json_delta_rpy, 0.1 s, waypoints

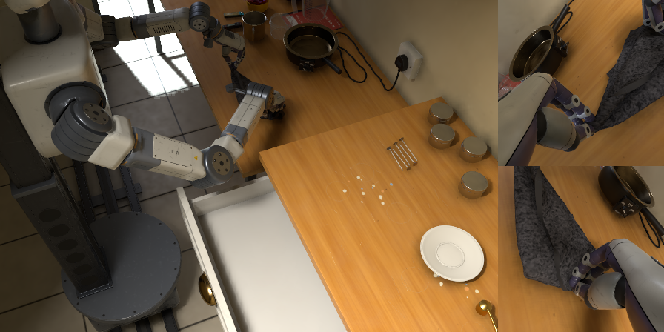R 613 64 769, 0 1 -100, 70 71 1, 0, tips 15 48 122, 24 51 123, 4 56 124, -10 41 58, -21 40 53. L 584 281 824, 0 0 -100, -97 26 0, 0, tips 16 -35 125, 25 -48 125, 6 -47 124, -10 -43 56, -22 -42 51. Camera 134 -984 2004, 22 56 -80, 93 -37 0

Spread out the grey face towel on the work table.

{"right": {"position": {"x": 0.4, "y": -3.0, "z": -5.3}, "rotation": {"roll": -0.4, "pitch": 0.4, "yaw": -0.1}, "thumb": {"thumb_x": 5.6, "thumb_y": 34.0, "thumb_z": -22.2}, "index": {"index_x": -4.2, "index_y": -12.1, "index_z": -6.2}, "middle": {"middle_x": 1.5, "middle_y": -18.5, "middle_z": -10.0}, "ring": {"ring_x": 0.0, "ring_y": 0.7, "ring_z": -1.5}, "little": {"little_x": 0.1, "little_y": 0.9, "little_z": -1.6}}, "left": {"position": {"x": 0.9, "y": 0.0, "z": -0.7}, "rotation": {"roll": 0.0, "pitch": 0.1, "yaw": 0.0}, "thumb": {"thumb_x": 5.4, "thumb_y": -43.3, "thumb_z": -24.0}, "index": {"index_x": -8.1, "index_y": 19.6, "index_z": -10.6}, "middle": {"middle_x": -1.9, "middle_y": 17.2, "middle_z": -11.2}, "ring": {"ring_x": -0.2, "ring_y": -0.3, "ring_z": -0.2}, "little": {"little_x": 0.6, "little_y": 0.8, "little_z": 0.3}}}
